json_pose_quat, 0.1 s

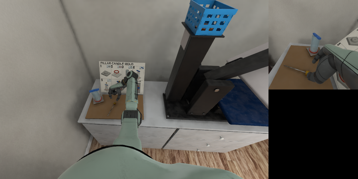R 668 -123 82, -27 32 -91, 77 64 0, 24, tips 19 27 148, 20 86 150, 8 52 89, -13 48 79. Base. Camera 100 -35 814, 59 -29 -75, -44 -90 0
{"arm": {"position": [0.668, -0.123, 0.082], "rotation": [0.196, -0.412, -0.885, -0.092], "gripper": 0.024, "thumb": [0.019, 0.027, 0.148], "index": [0.020, 0.086, 0.150], "middle": [0.008, 0.052, 0.089], "ring": [-0.013, 0.048, 0.079]}, "base": [0.000, 0.000, 0.000]}

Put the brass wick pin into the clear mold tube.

{"arm": {"position": [0.665, -0.123, 0.073], "thumb": [0.020, 0.027, 0.148], "index": [0.020, 0.085, 0.150], "middle": [0.007, 0.053, 0.089], "ring": [-0.014, 0.048, 0.079]}}
